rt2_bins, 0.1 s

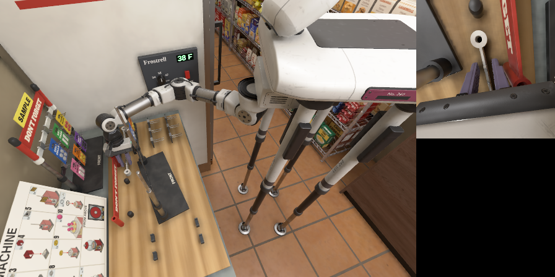R 795 142 912, -10 24 -97, 93 38 0, 24. Base. Camera 371 592 1683, 5 -62 -78, -100 -6 -1

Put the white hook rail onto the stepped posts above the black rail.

0 128 128 128 128 128 128 199 128 128 128
